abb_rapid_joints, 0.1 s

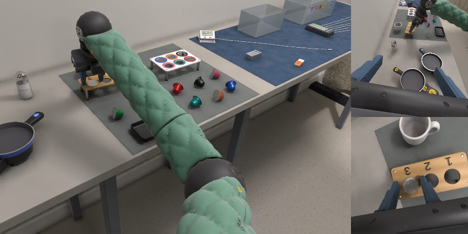R joints 59 7 -49 74 -137 87 10, 967 108 58, 32 24 -92, 59 -81 0, 44. L joints 4 68 14 126 -87 61 -22, 652 425 274, 61 -59 -54, -75 -64 -14, 110. Torso joints 629. Camera 167 -215 560, 79 5 -61, 11 -99 6
T_ROB_R: MoveAbsJ [59.4,6.6,-49.0,73.6,-137.2,87.1,10.4], vmax, fine, tool0;
T_ROB_R: g_MoveTo 43.9;
T_ROB_L: MoveAbsJ [4.3,68.0,14.4,126.2,-87.0,61.1,-22.0], vmax, fine, tool0;
T_ROB_L: g_MoveTo 110.0;
Set_torso [629.0];

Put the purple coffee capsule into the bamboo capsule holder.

T_ROB_R: MoveAbsJ [59.6,6.7,-48.9,73.6,-137.1,87.2,10.4], vmax, fine, tool0;
T_ROB_R: g_MoveTo 50.9;
